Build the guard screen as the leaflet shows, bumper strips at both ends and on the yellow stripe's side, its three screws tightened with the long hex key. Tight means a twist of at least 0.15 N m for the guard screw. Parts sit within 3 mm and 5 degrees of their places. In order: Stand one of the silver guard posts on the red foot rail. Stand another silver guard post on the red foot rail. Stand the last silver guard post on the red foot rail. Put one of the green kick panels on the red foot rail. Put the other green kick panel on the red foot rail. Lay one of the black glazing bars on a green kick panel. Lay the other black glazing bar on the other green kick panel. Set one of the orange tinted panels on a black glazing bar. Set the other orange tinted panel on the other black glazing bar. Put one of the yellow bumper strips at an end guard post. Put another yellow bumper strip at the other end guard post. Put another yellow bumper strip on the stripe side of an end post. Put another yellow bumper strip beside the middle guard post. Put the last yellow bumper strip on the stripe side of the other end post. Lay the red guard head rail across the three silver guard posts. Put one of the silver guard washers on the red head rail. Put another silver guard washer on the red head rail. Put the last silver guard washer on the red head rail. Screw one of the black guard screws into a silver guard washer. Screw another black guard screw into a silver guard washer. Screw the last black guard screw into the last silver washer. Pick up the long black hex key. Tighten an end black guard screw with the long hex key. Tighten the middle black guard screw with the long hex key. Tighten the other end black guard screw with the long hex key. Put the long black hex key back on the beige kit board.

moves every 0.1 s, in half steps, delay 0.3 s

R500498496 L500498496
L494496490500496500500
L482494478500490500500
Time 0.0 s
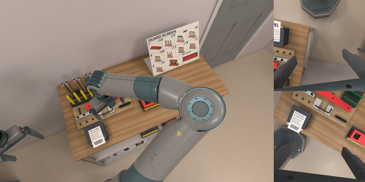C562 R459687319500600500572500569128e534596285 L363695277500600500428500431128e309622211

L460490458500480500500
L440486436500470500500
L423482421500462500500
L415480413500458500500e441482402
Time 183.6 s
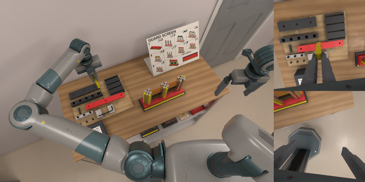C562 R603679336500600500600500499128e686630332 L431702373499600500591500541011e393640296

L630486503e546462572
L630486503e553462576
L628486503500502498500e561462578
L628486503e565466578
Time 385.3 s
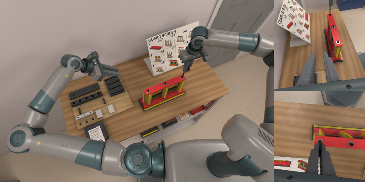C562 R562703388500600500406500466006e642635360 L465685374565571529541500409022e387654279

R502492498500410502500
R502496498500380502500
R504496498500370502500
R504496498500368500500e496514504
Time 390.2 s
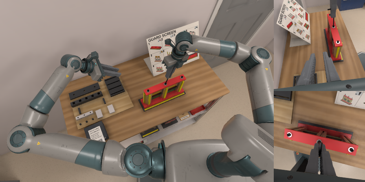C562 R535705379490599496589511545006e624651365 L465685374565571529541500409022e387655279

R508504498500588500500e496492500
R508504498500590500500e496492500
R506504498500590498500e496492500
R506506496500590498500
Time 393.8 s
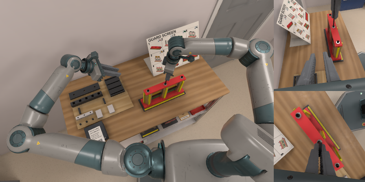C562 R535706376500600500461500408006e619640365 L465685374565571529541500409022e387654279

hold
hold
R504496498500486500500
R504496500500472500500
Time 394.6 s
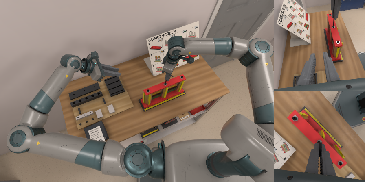C562 R535706376500600499455499411006e619639365 L465685374565571529541500409022e387654279

R502478498
R502478496
R502480496
R502484496502492500500
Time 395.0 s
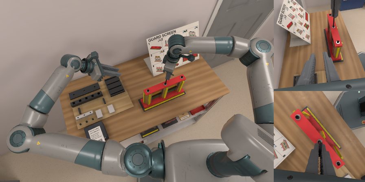C562 R535703376500600499458499409006e619639364 L465685374565571529541500409022e387654279

R502490498500454500500
R502494498500410500500
R502496498500380500500
R502494498500370500500
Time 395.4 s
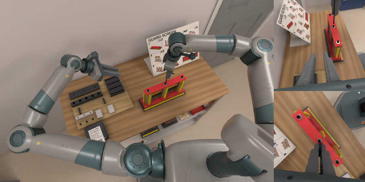C562 R535700376500600500461500408006e619637364 L465685374565571529541500409022e387654279

R504494496500368500500
R502496496500366500500
R502496496500366500500
R502496498500366500500
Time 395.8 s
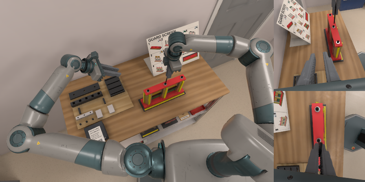C562 R535700376501600500533500405006e619639365 L465685374565571529541500409022e387654279

R502494498500368500500
R502496498500374500500e494510502
R494496496500408502500
R482498492498446504500
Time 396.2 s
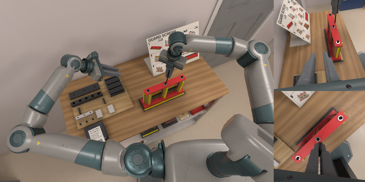C562 R535699376500600500592500461006e618642365 L465685374565571529541500409022e387654279

R466498488498468508500
R450500484496470512500
R442500484496466514500
R438500482494464516500
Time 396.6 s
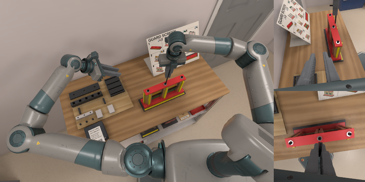C562 R533699376499600499599501513006e617644365 L465685374565571529541500409022e387654278

R436498480494462516500
R436498480494462516500
R438500480496464516500
R442498482496466514500
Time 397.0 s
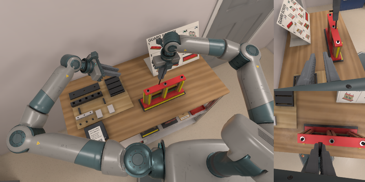C562 R522699373491599495594510534006e612647366 L465685374565571529541500409022e387654278

R454498484496472512500
R468498488498480508500
R484498492498490506500
hold
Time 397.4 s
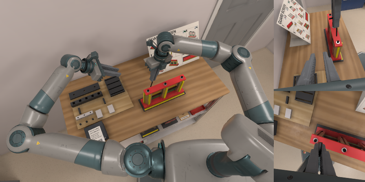C562 R510699370484598489582519553006e605651366 L465685374565571529541500409022e387654279

hold
R502498498
hold
hold
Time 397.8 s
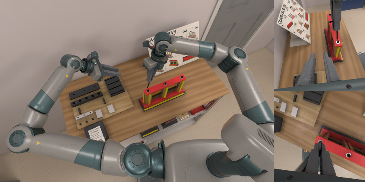C562 R507699369482597486578523558006e601652366 L465685374565571529541500409022e387654279

hold
R504510494
R506520490502500500500
R508524488
R508520488
R506514492
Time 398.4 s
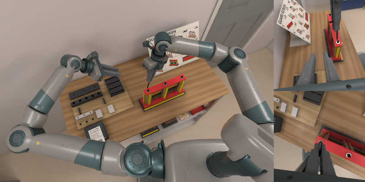C562 R507700369482597486578523558006e601653366 L465685374565571529541500409022e387654279

R504510494
R504506498
R504504498
R504502500
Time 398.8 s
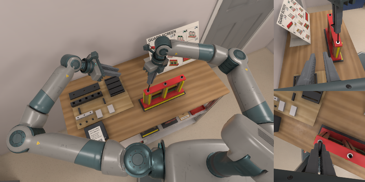C562 R508704368482597487578522558006e603655366 L465685374565571529541500409022e387654279

R506500500
R508500502
R506500502502500498500
R500500498508500488500
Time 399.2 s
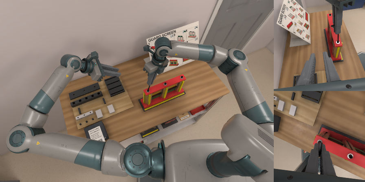C562 R508705368482597487578523558006e603656366 L465685374565571529541500409022e387654279

R494498492516500478500
R490500488522500472500
R488500486524504470500
R494502490516530478500
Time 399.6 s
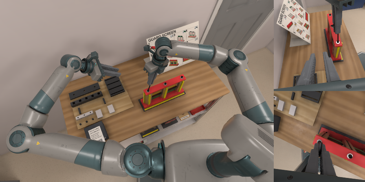C562 R508705368483598487578521559006e603655366 L465685374565571529541500409022e387654278

R502504496508560488500
R506504500502582498500
R508504500500588500500
R508504500500590500500
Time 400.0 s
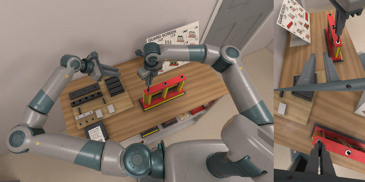C562 R505705366499600500583501555006e591647364 L464685374565571529541500409022e387654279

R506504498500590498500
R506506498500590498500
R506506496502590498500
R506506496502590498500
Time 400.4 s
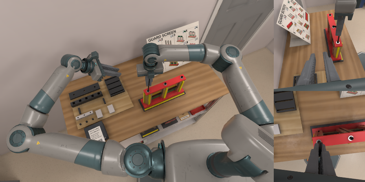C562 R506705366499600500600501507006e591646364 L465685374565571529541500409022e387654279

R506506496500590500500
R506506496500590500500
R506506494500584500500
R504506496500558498500
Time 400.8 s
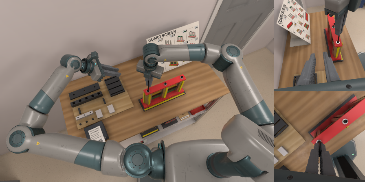C562 R507705366500600500588500453006e591645364 L465685374565571529541500409022e387654279

hold
hold
R502506498502502500500
hold
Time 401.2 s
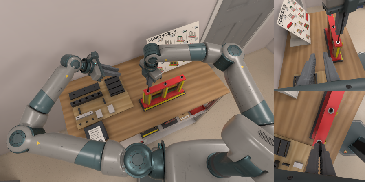C562 R507705365500600499555500416006e592644364 L465685374565571529541500409022e387654279

hold
R504506496500530500500
R504506496500558500500
R504506494500578500500
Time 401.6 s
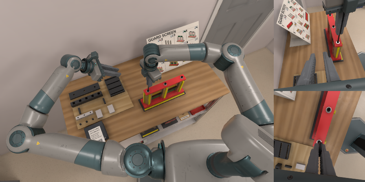C562 R507705365500600500552500414006e592644364 L465685374565571529541500409022e387654279

R504506494500578498500
R502502494500556498500
hold
hold
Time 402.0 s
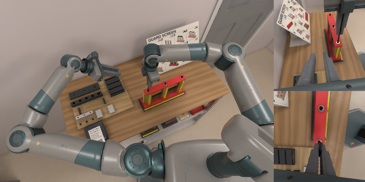C562 R507705365500600499526499403006e592643364 L465685374565571529541500409022e387654279

hold
R502496498500502500500
hold
hold
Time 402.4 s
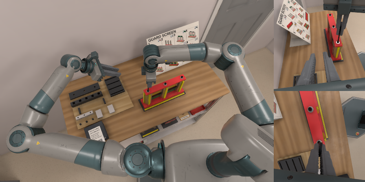C562 R507706365501600499502499400006e592643363 L465685374565571529541500409022e387654279

R502496496500532500500
R502496494500560500500
R502496494500554500500
R504496496500530500500
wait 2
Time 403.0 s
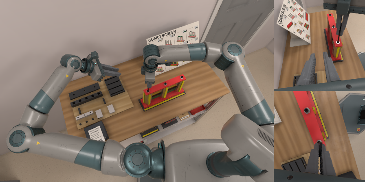C562 R507706364501600499486499401006e592642363 L465685374565571529541500409022e387654279

hold
R502496498500486500500
R504496500500474500500
R502492500500474500500
